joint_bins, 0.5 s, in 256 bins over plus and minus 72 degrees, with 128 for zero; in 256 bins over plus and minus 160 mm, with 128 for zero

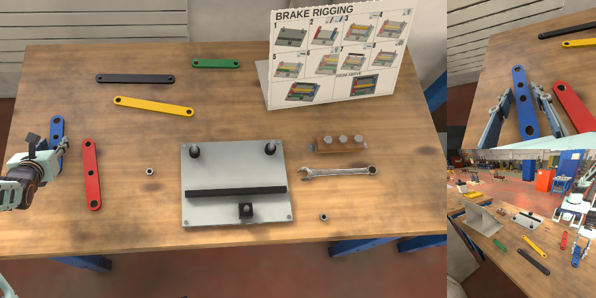R joints -17 42 -2 117 -147 27 -14, 640 94 876, 72 -7 -69, -9 -100 0, 48. Torso joints 363. Base. Camera 132 -231 1812, 38 -14 -91, -23 -97 5

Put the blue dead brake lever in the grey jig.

129 128 128 128 127 128 128 0 128 128 128 128
